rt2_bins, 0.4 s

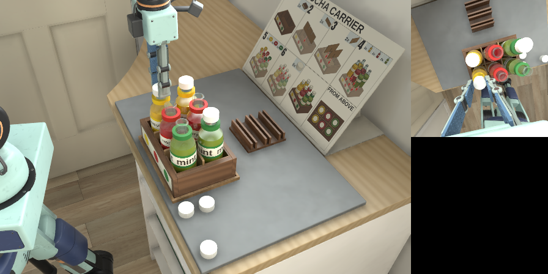R 350 202 202, 0 0 -100, 31 -95 0, 32. Base. Camera 355 -557 738, 9 73 -68, 99 -12 0

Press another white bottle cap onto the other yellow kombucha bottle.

0 128 128 130 128 128 128 176 128 128 128
